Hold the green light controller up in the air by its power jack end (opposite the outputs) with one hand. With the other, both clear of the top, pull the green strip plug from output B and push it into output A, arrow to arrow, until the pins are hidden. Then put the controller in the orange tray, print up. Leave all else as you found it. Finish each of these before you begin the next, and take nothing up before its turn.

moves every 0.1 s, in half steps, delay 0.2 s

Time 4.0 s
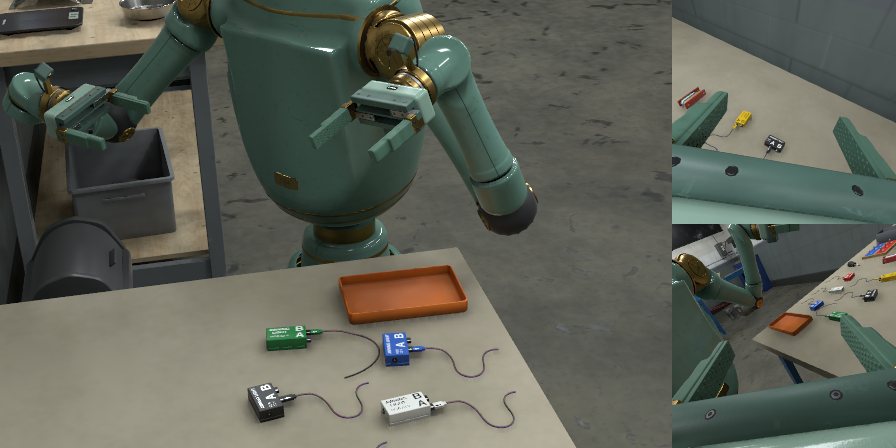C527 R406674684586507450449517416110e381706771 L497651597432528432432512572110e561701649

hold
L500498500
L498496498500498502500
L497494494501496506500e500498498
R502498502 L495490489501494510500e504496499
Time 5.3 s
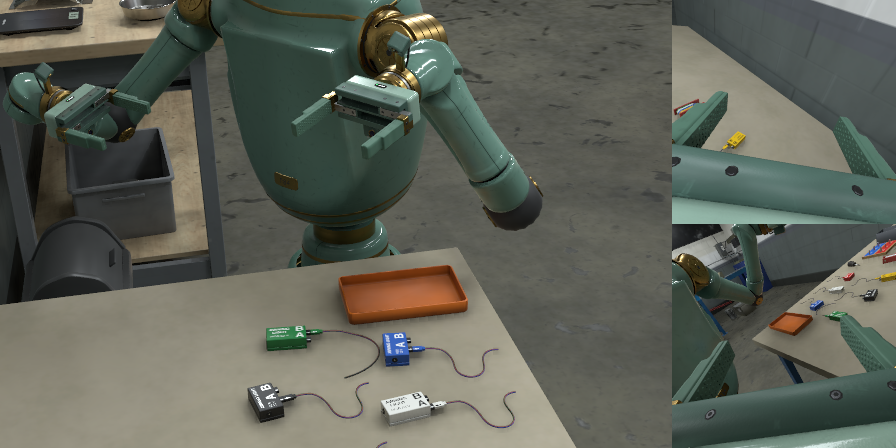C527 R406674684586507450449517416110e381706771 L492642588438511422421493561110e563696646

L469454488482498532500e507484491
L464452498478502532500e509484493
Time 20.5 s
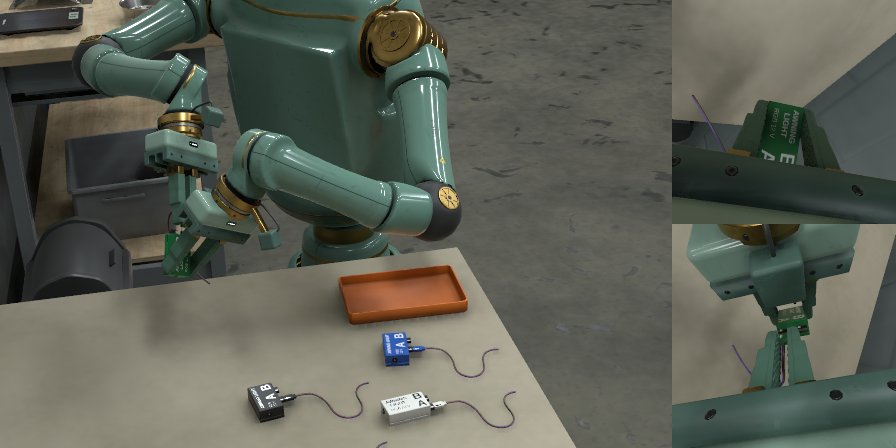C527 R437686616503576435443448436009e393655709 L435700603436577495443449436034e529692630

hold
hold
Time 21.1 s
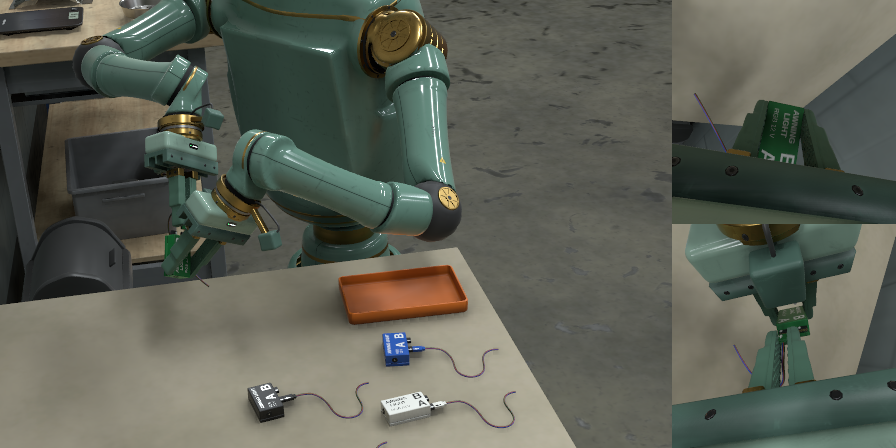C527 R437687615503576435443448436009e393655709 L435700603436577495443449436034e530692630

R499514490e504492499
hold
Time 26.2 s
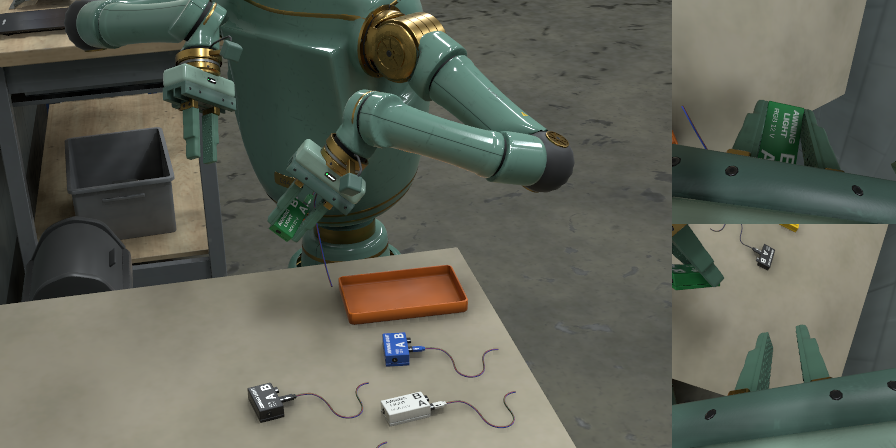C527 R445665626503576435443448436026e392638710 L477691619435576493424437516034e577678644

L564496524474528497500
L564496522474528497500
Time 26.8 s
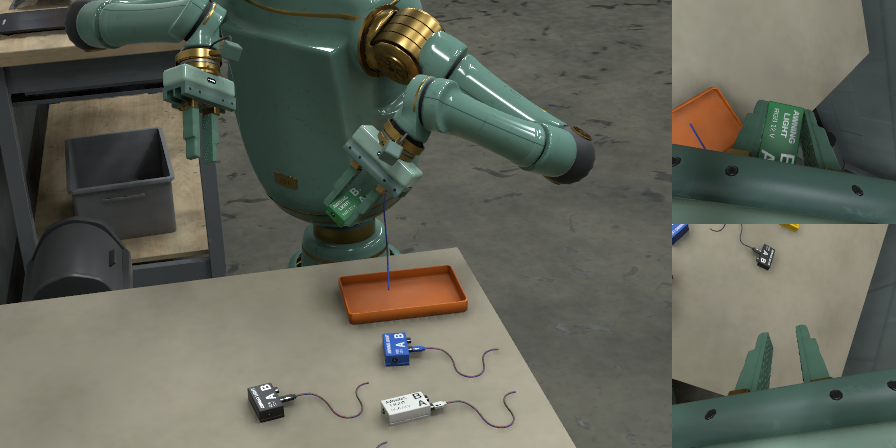C527 R445665626503576435443448436026e392638710 L498690626435576492434449555034e587685665

L564500524474528497500
L564502524476528497500
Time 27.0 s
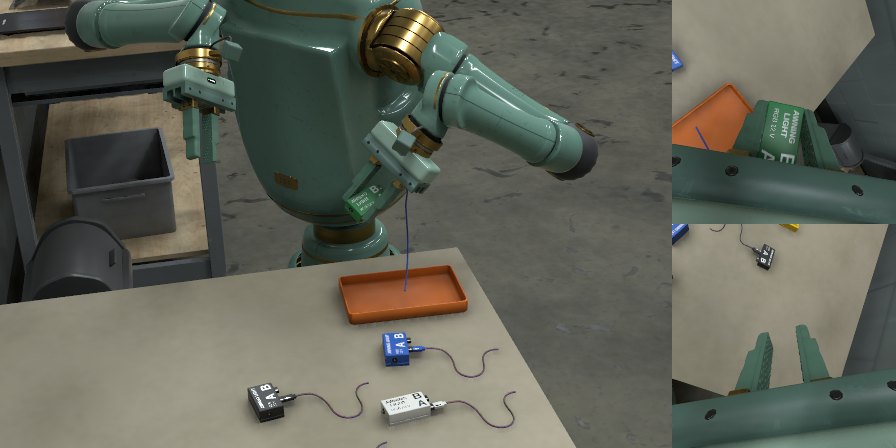C527 R445665626503576435443448436026e392638710 L504689629435576492440455566034e590687672

L562504522476528495500
L550516518476528495500
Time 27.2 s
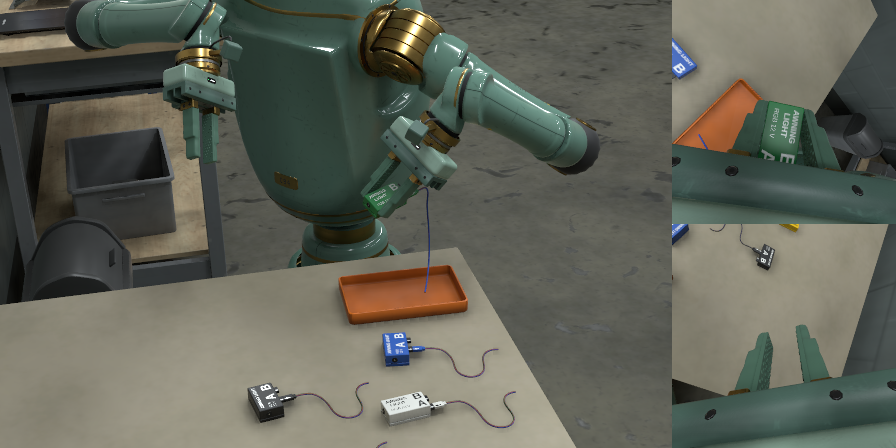C527 R445665626503576435443448436026e392638710 L511689631435575491447463576034e592687680

L533530514478526497500
L509548507478524497500
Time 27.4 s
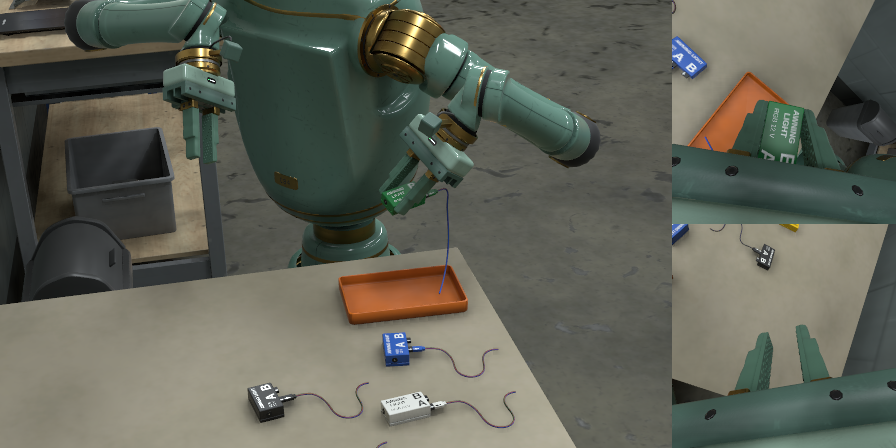C527 R445665626503576435443448436026e392638710 L518691634435576491457473586034e593687687

L490562503478522497500
L476572499480522498500e489520521
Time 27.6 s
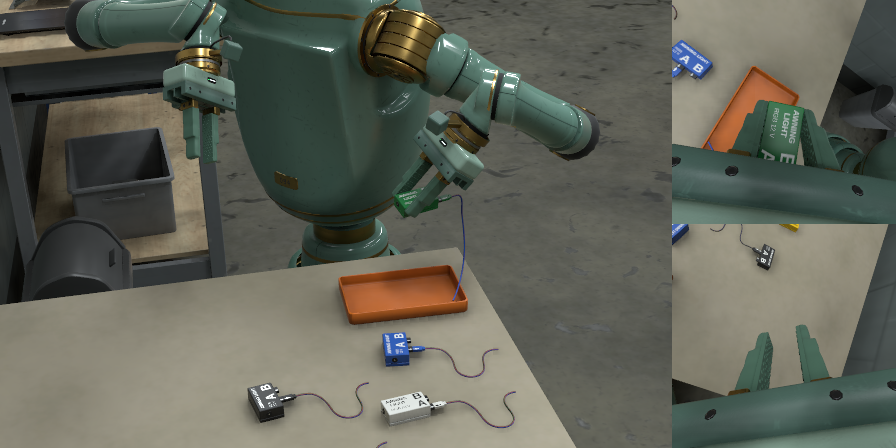C527 R445665626503576435443448436026e392638710 L520694635435575491463478590034e593688692

L470576496480520498500e486522512
L470572496482518498500e489518509
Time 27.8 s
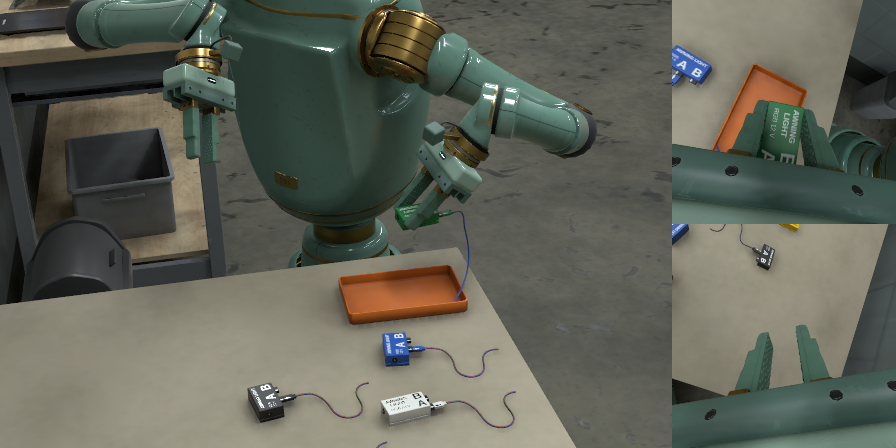C527 R445665626503576435443448436026e392638710 L518702635435576491471486595034e592690695

L476560497486514498500e491514505
L484542498490510499500e494510501
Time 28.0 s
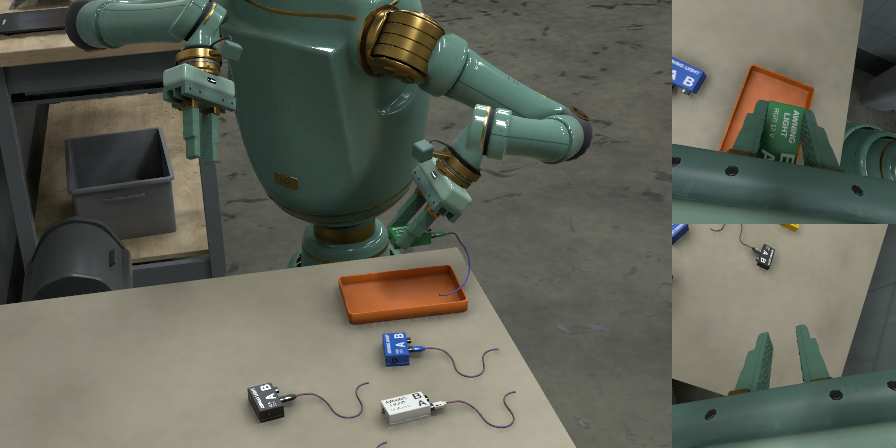C527 R445665626503576435443448436026e392638710 L514710634435575491478493597034e591692695

L490524499494506499500
L496510500
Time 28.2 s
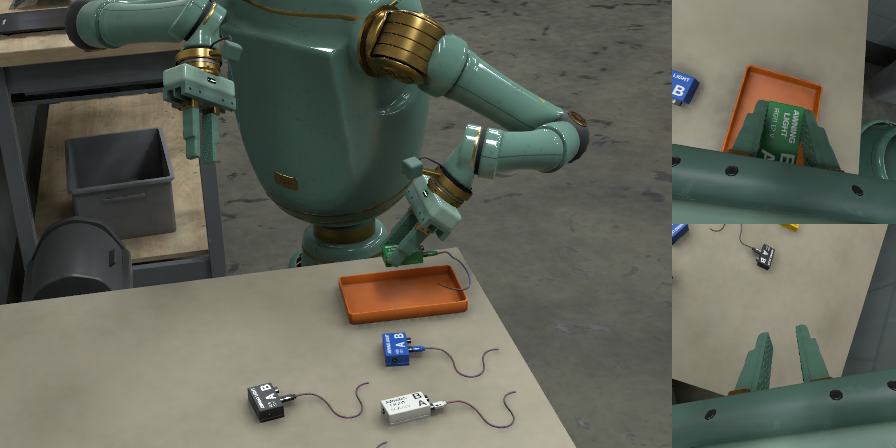C527 R445665626502576435443448436026e392638710 L512716634435575491483498599034e590693696

L498502502498500500500
hold
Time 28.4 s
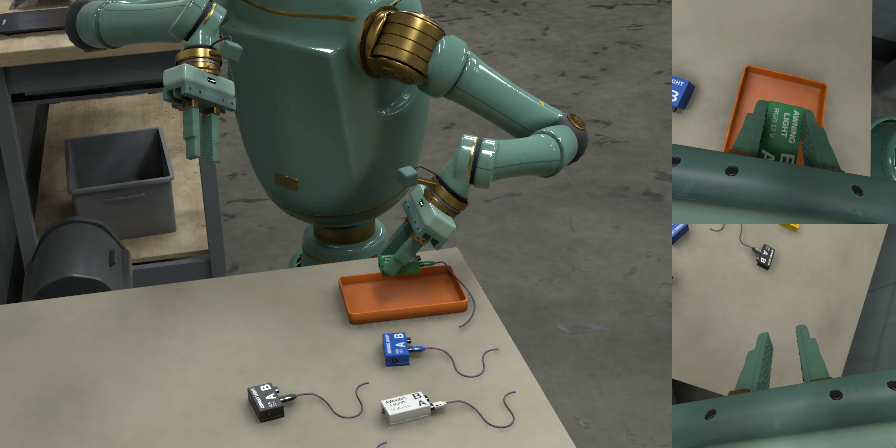C527 R445665626503576435443448436026e392638710 L511719634435575491485499599034e590693696

hold
L496508500
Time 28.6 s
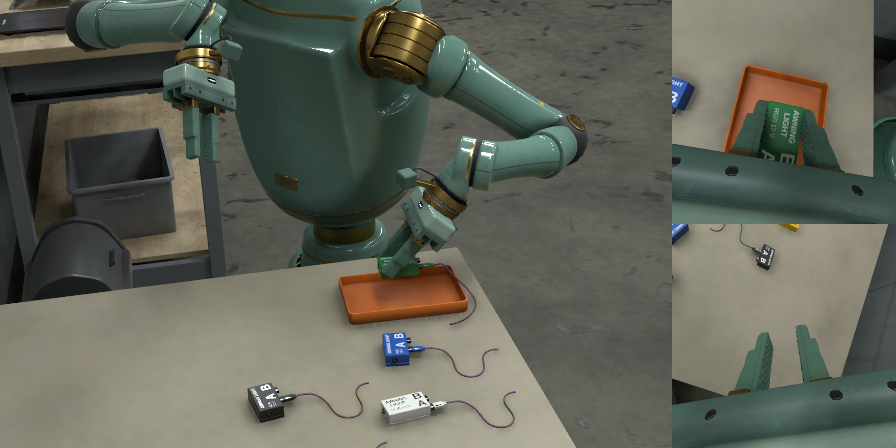C527 R445665626503576435443448436026e392638710 L511719634435575490485500599034e590693696

L490518499
L482530498
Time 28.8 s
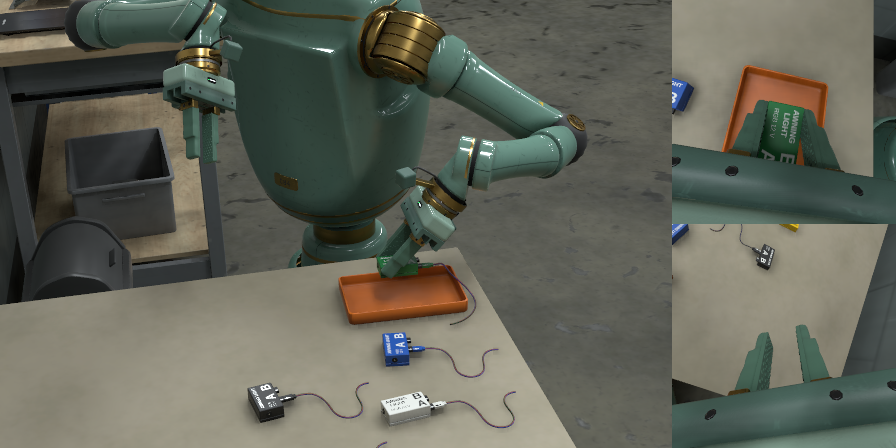C527 R445665626503576435443448436026e392638710 L511719634435575490485500599034e590694696

L478540497
L482538498
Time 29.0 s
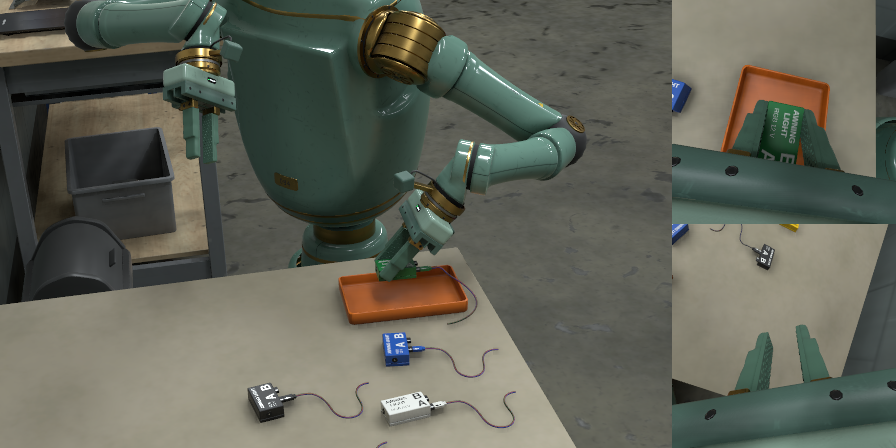C527 R445665626503576435443448436026e392638710 L509722634435575490485500599034e589695695

L486532498
L492524499
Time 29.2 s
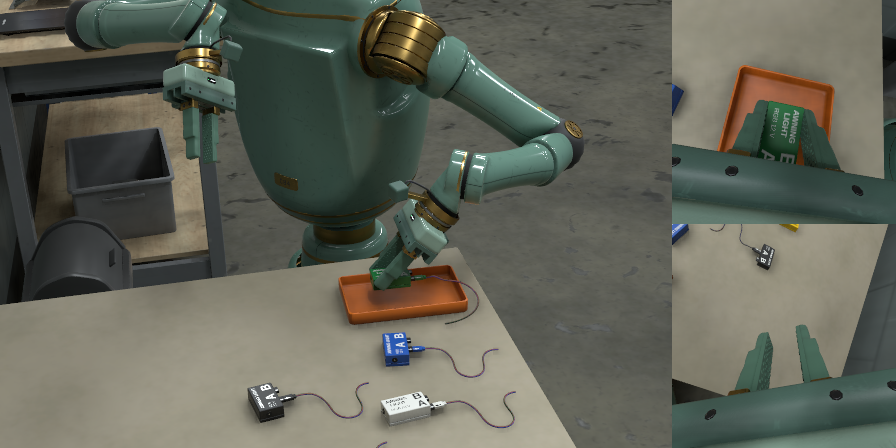C527 R445665626503576435443448436026e392638710 L507726633435575490485500599034e588696695

L498516500
L502510502
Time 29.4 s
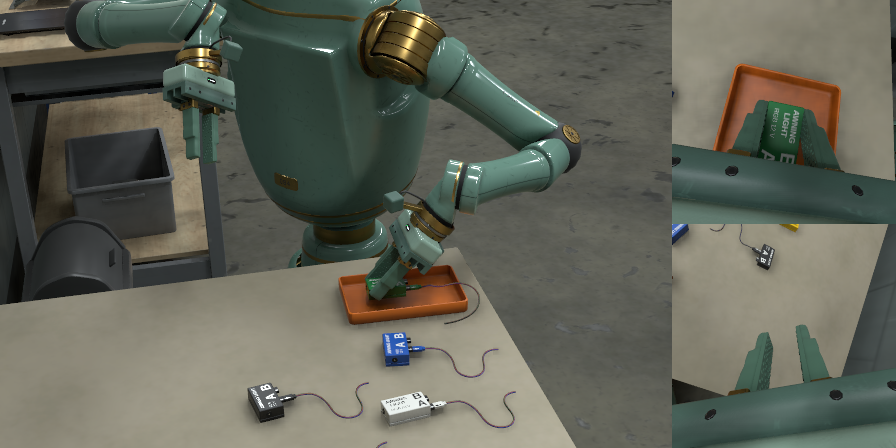C527 R445665626503576435443448436026e392638710 L506730633435575490485500599034e587698694

L502506502
hold
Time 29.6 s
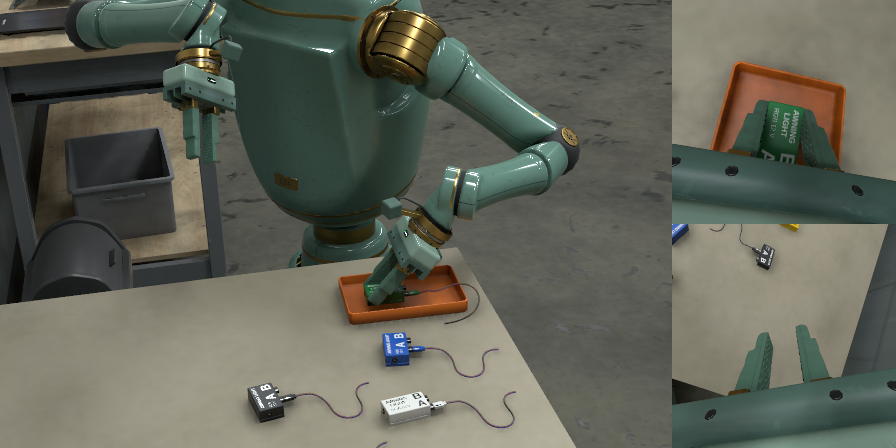C527 R445665626503576435443448436026e392638710 L506731633435575490485500599034e587698695

hold
L500500500500500500510
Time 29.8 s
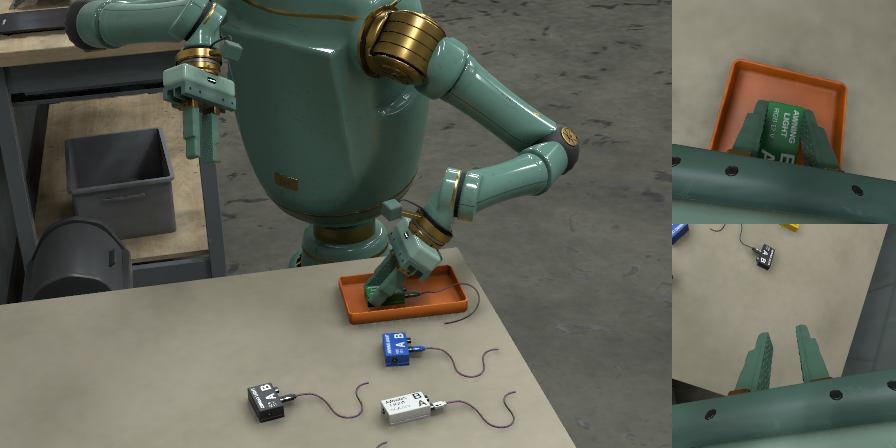C527 R444665626503576435443448436026e392638710 L506731633435576490485500599034e587698695

L500498500500500500520
hold
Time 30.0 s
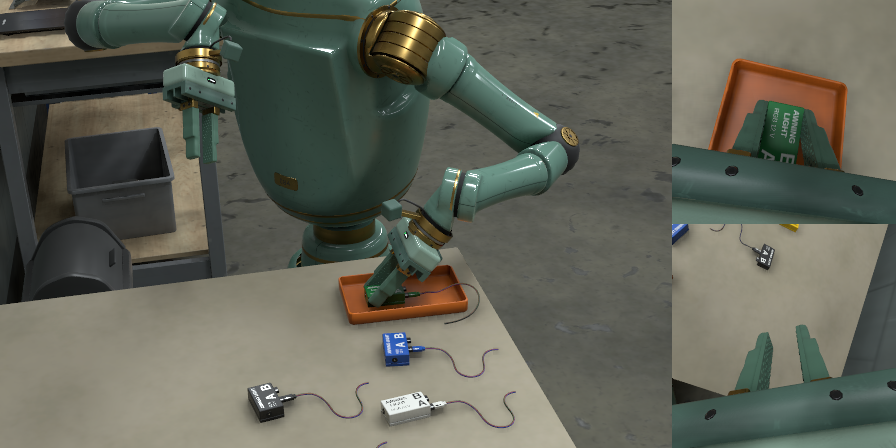C527 R445665626503576435443448436026e392638710 L506732633436576490485500599039e587698695

hold
L502492502
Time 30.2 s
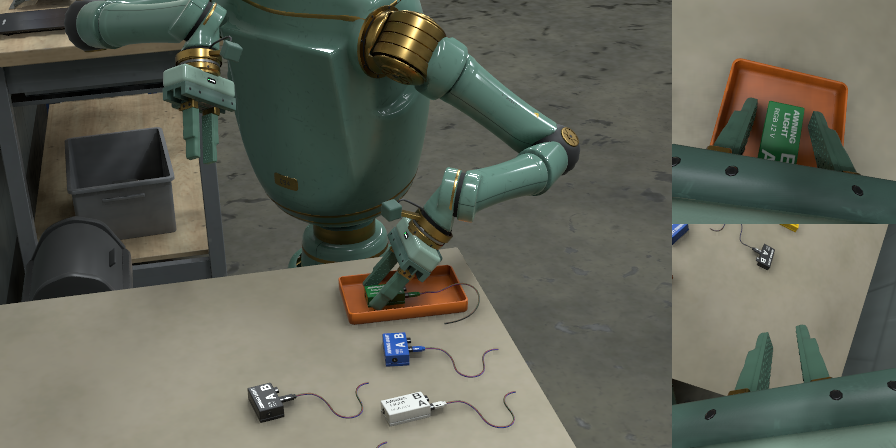C527 R445665626503576435443448436026e392638710 L506731633436576490485500599054e587698695

L504484502
L510466501
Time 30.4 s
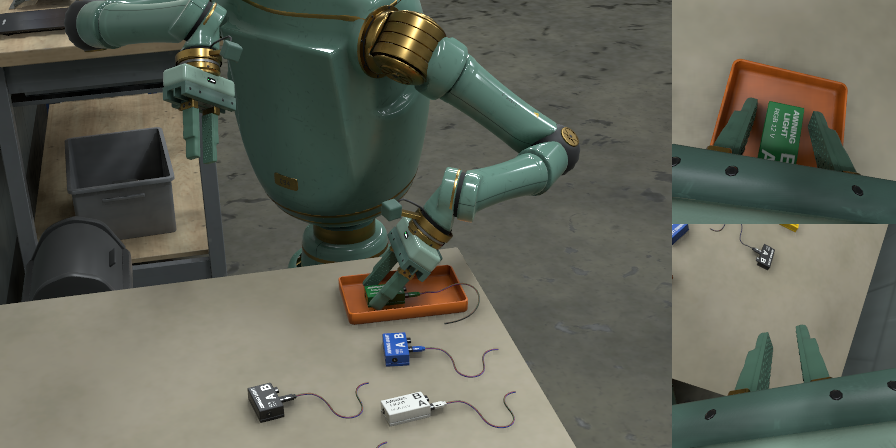C527 R445665626503576435443448436026e392638710 L506731633435576490485500599054e587697695

L514448502e508486497
L518432502e513482496
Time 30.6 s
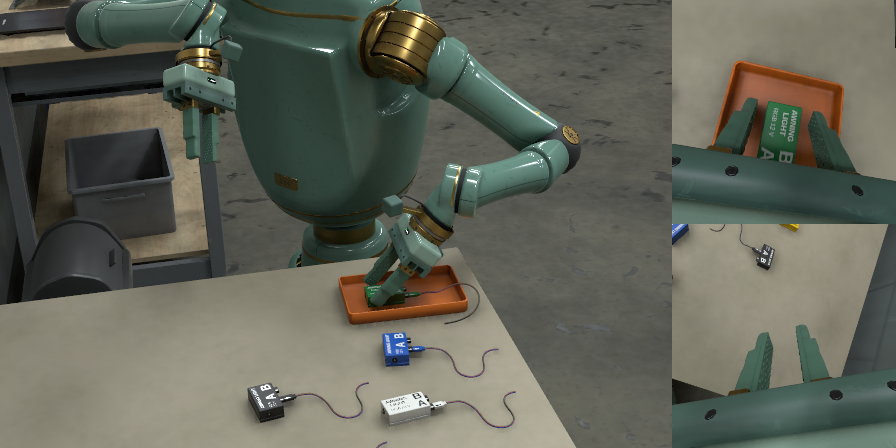C527 R445665626503576435443448436026e392638710 L507728633435576490485500599054e588696695

L522420505e515478492
L524416505
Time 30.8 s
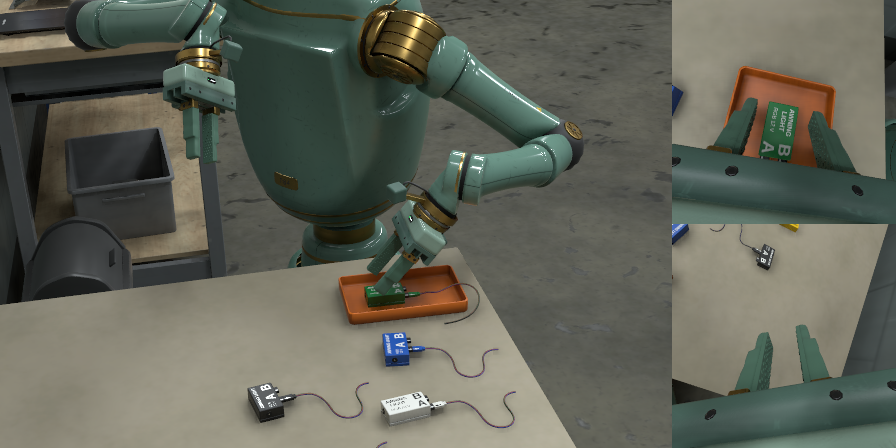C527 R445665626503576435443448436026e392638710 L509718634435576490485500599054e589694694

L522420505
L516440502
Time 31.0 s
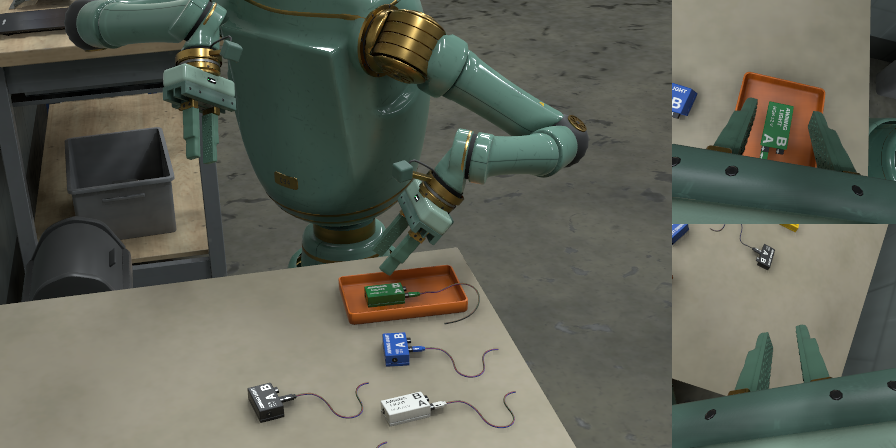C527 R445665626503576435443448436026e392638710 L511711634435576490485500599054e591692693

L510462501
L506482501
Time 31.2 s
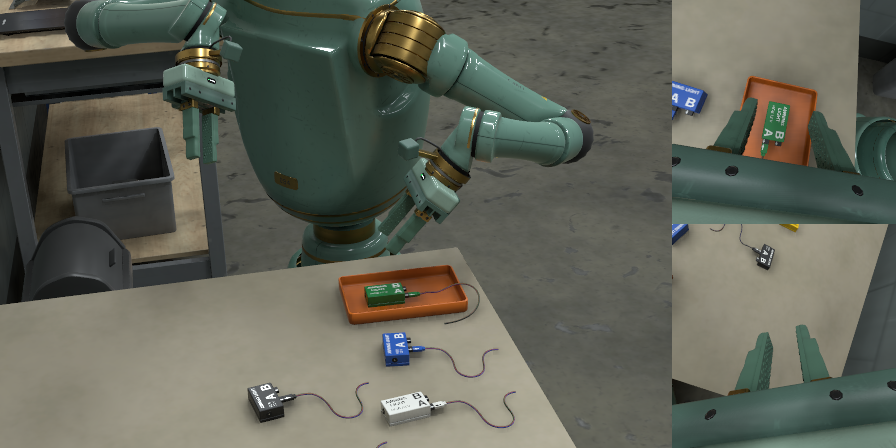C527 R445665626503576435443448436026e392638710 L513704634435576490485500599054e592689692

L502494500
L500498500
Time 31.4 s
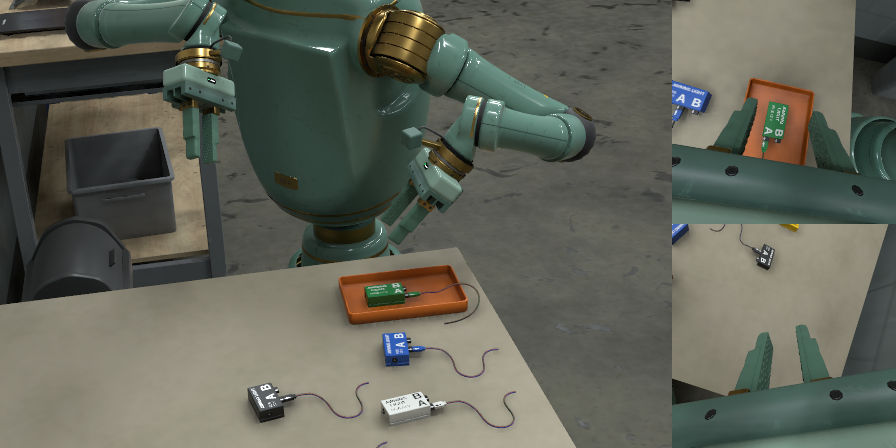C527 R445665626503576435443448436026e392638710 L514702634435576490485500599054e592689691

hold
hold
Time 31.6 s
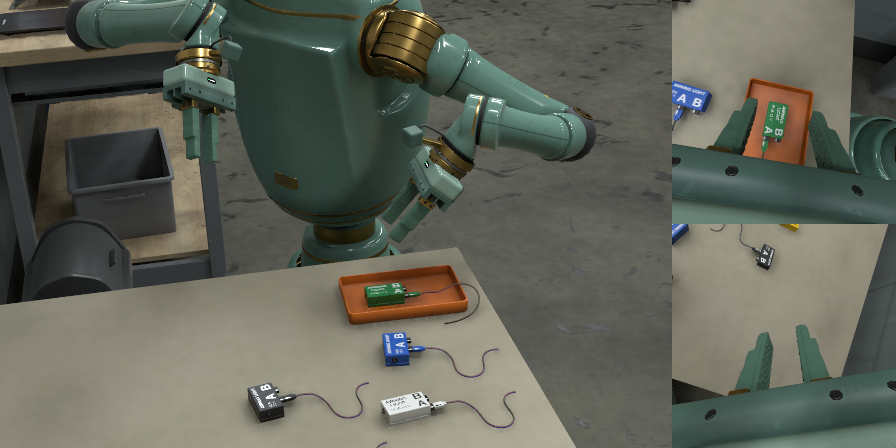C527 R445665626503576435443448436026e392638710 L514702634435576490485500599054e592689691

hold
hold
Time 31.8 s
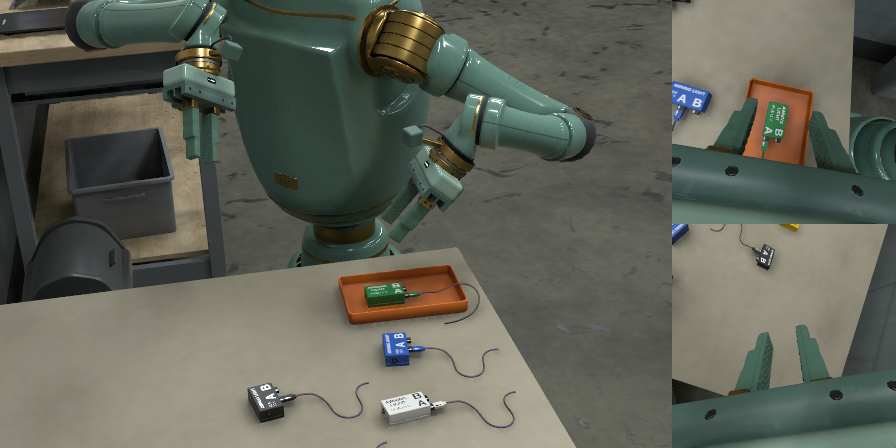C527 R445665626503576435443448436026e392638710 L514702634435576490485500599054e592689691

hold
hold
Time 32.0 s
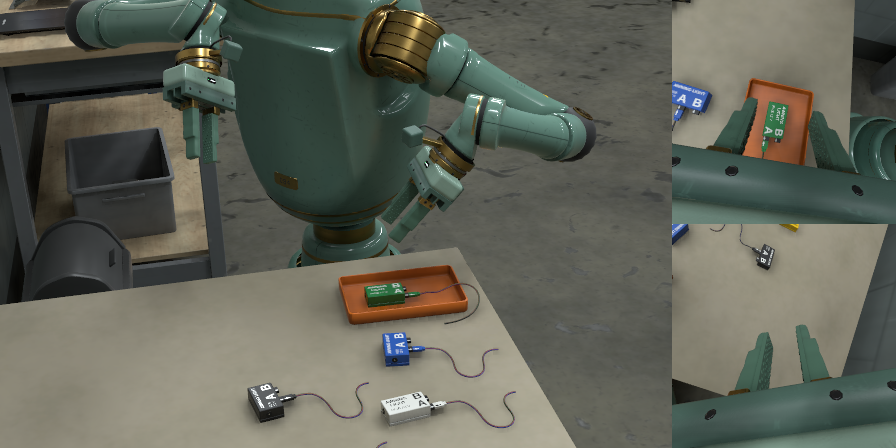C527 R445665626503576435443448436026e392638710 L514702634435576490485500599054e592689691

hold
hold
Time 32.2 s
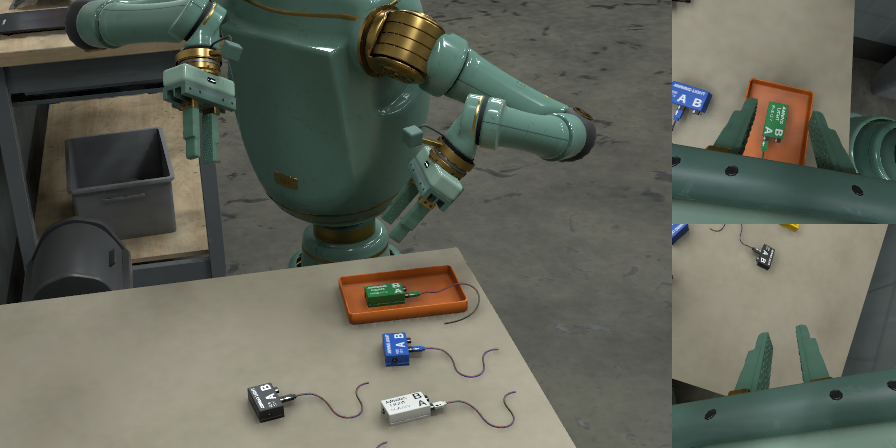C527 R445665626503576435443448436026e392638710 L514702634435576490485500599054e592689691

done
